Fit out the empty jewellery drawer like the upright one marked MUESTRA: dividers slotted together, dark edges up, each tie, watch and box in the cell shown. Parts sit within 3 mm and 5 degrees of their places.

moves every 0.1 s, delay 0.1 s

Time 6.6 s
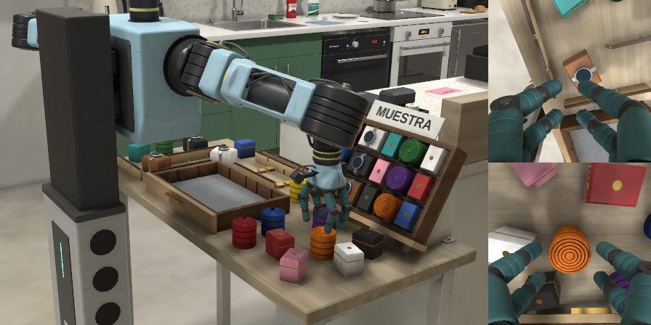C518 R545641584500600500444500583055t519464631i519535631m481535631r481465631e537564511 L426624721500600499593500537016t519516631i519484631m481484631r481516631e359555687

L464538506500486500500e493500486
L477531504500491500500e497501495
L487524502501495501500
L494514500
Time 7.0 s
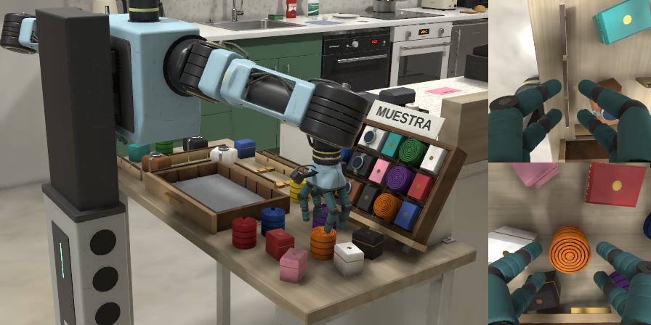C518 R545641584500600500444500583055t519464631i519535631m481535631r481465631e537564511 L414637723501600499585500553016t519516631i519484631m481484631r481516631e356555681

hold
hold
L500500499500500500500
hold
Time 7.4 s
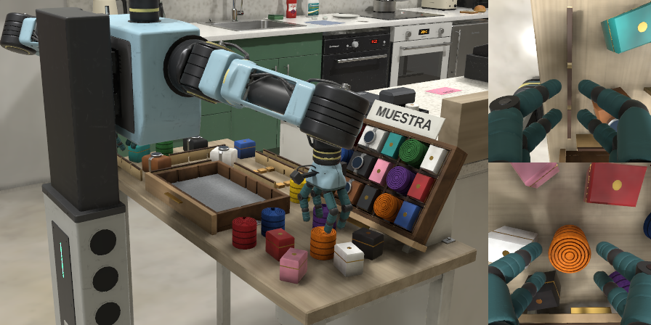C518 R545641584500600500444500583055t519464631i519535631m481535631r481465631e537564511 L412641723500600500584500554016t519516631i519484631m481484631r481516631e357555681

hold
L500507499
L500515499500499499500
L500527499
Re500500500 L500533499e507506514
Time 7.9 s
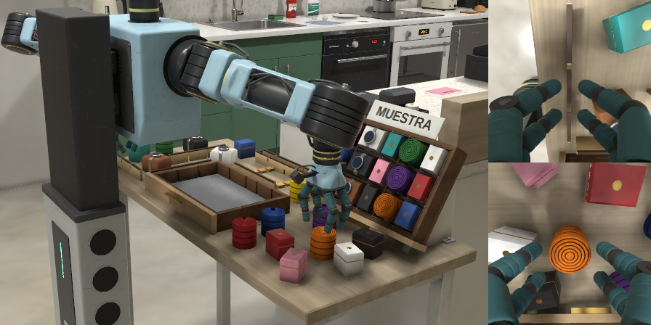C518 R545641584500600500444500583055t519464631i519535631m481535631r481465631e537564511 L413644723500600500584500555016t519516631i519484631m481484631r481516631e357555682

L500532499500500500500e508507515
L500526499e506507511
L499516499e504504507
hold
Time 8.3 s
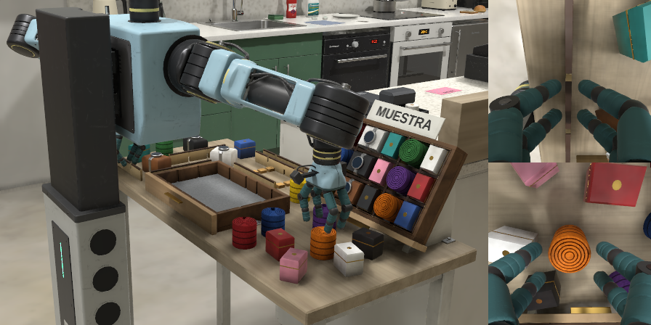C518 R545641584500600500444500583055t519464631i519535631m481535631r481465631e537564511 L413654723500600499584500555016t519516631i519484631m481484631r481516631e360557687

hold
hold
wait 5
Lt500495500i500505500m500505500r500496500
hold
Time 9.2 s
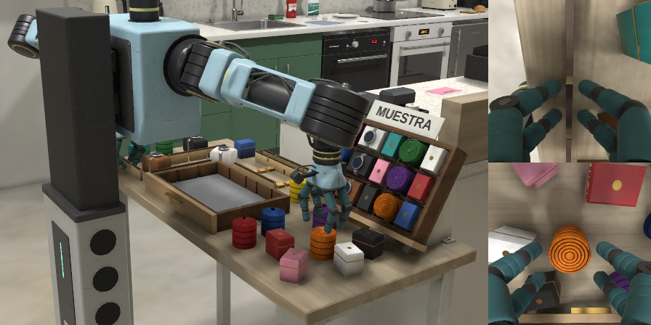C518 R545641584500600500444500583055t519464631i519535631m481535631r481465631e537564511 L413655723500600500584500555016t519516631i519484631m481484631r481516631e360557688

Lt500495500i500506500m500506500r500496500
Lt500495500i500506500m500506500r500496500
Lt500495500i500506500m500506500r500496500
Lt500495500i500506500m500506500r500496500
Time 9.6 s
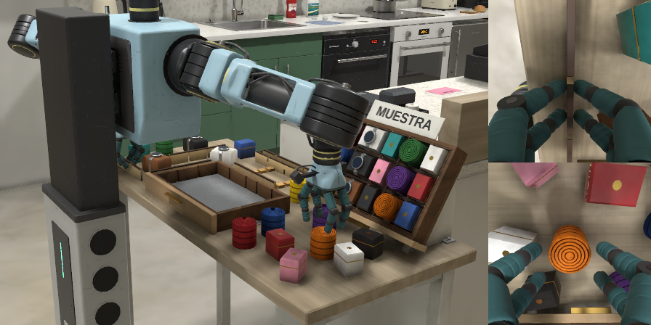C518 R545641584500600500444500583055t519464631i519535631m481535631r481465631e537564511 L413655723500600500584500555004t519510631i519490632m481490631r481512631e360557688

Lt500501499i500501499m500501499r500498500
Lt500489494i500517491m500517491r500485493
Lt500479488i500531479m500531480r500471482
Lt500472482i500540468m500539469r500462470
